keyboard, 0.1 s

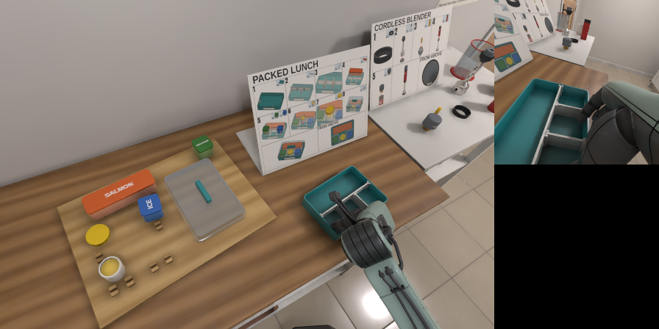R 335 688 340, -11 93 36, 92 -5 40, 49, tips 19 12 149, 19 107 150, 8 52 90, -13 48 79. Camera 1605, 6 80 59, 100 -8 0

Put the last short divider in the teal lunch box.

> r8 x3 index 0 -1 0
